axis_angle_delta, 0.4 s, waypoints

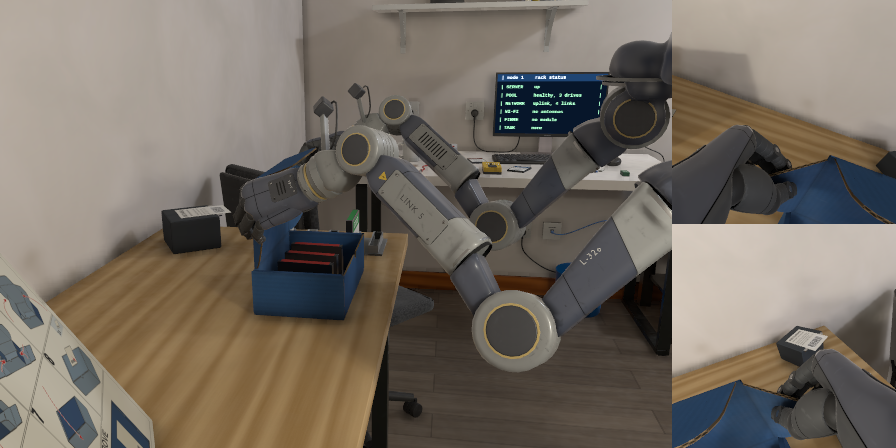R 683 -276 982, 42 65 -64, 85 -53 2, 0, tips 15 40 124, 20 52 126, 4 54 125, -12 54 122, -28 50 109. L 683 13 980, 41 -65 -64, -85 -53 -1, 0, tips 15 -40 125, 22 -53 125, 4 -53 126, -13 -54 122, -27 -50 109. Base. Camera 391 929 1238, 17 -95 -27, -98 -17 -1

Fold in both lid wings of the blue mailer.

right position: -1.4 2.6 0.0; rotation: 0.26 0.20 -0.94 34.3; thumb: 0.3 2.0 -0.8; index: 0.0 -1.3 -0.5; middle: 0.0 -0.3 -0.1; ring: 0.1 -0.5 -0.2; little: 0.0 0.0 0.0
left position: -1.4 -2.4 0.1; rotation: -0.24 0.21 0.95 34.5; thumb: 0.2 -2.0 -0.8; index: -0.2 0.8 -0.3; middle: 0.1 0.9 -0.4; ring: 0.1 0.4 -0.1; little: 0.0 0.0 0.0
base: 0.0 0.0 0.0
